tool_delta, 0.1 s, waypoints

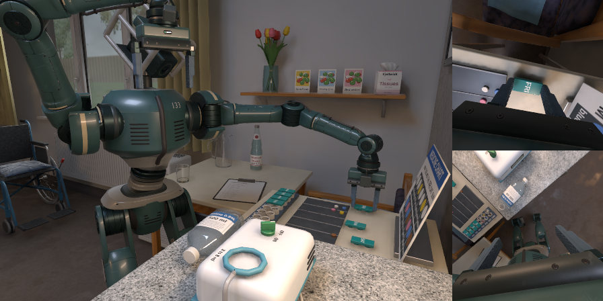R -138 2 693, 0 100 0, -83 0 -56, 110. L 464 404 925, 0 100 -1, 86 -1 -50, 55. Base. Camera 1287, 0 23 97, 100 0 0

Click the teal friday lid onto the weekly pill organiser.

R500500499 L495492470501500500489 B499500500
